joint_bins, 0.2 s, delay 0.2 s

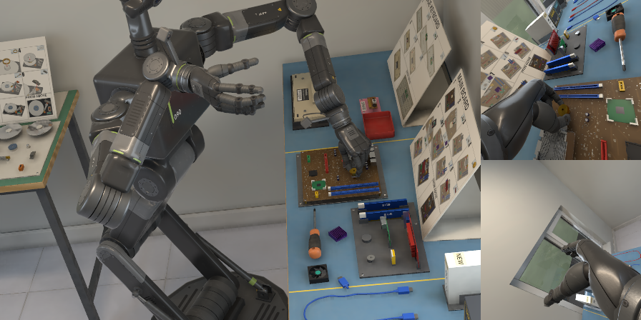R joints 93 62 -43 130 -140 89 -32, 456 -267 652, 87 49 1, 49 -87 -5, 96, tips 15 -12 123, 21 106 124, 4 106 125, -13 107 122, -28 104 102. L joints 84 54 -119 105 42 -27 49, 457 209 47, 1 0 -100, -84 54 -1, 11, tips 17 -28 124, 15 -65 125, 7 -45 63, -10 -43 56, -22 -42 50. Torso joints 355. Base. Camera 1125 -1438 1435, -43 68 -59, 89 43 -16

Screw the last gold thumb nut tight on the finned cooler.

128 128 128 128 128 128 128 255 128 128 128 128 128 128 128 128 128 128 128 128 128 128 128 103 129 159 140 93 81 189 43 128 129 128 128 125 128 128 128 128 128 128 128 128 128 128 128 128 128 128
